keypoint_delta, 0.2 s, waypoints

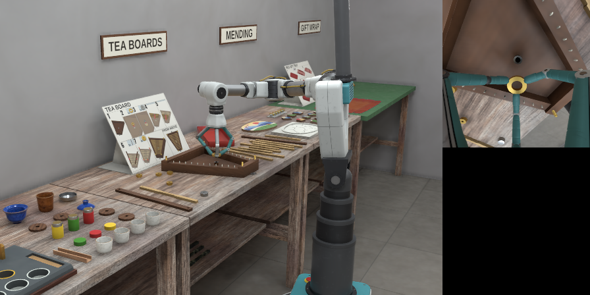R -18 644 2168, 0 100 0, 90 0 -44, 33, tips 0 -22 167, 21 12 167, -20 11 167. Base. Camera 687, 0 26 97, 100 -1 0

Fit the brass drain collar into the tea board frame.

R499520513512500496486500509t500504499i496497498m504498498 B500500500
